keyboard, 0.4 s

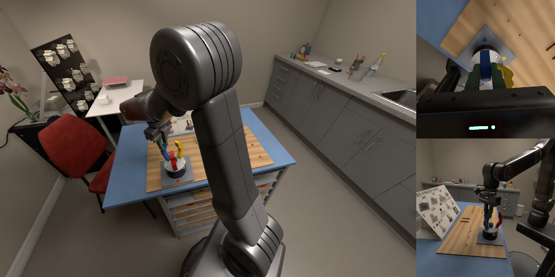R -203 491 482, 1 100 1, 45 -1 89, 19. Base. Head 31 43. Camera 675, 0 68 73, 100 0 0

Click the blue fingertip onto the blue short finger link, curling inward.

> d1 f1 z11
